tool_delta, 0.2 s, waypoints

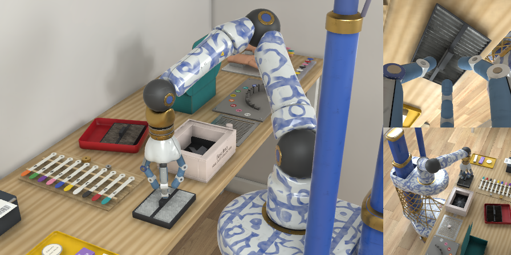R -81 748 1086, 1 100 0, 89 0 -46, 37, tips 0 -26 146, 23 13 146, -23 13 146. Base. Camera 815, -1 47 88, 100 2 0

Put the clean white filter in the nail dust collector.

R498500519500500500499t500501500i499500500m500500500 B500500500
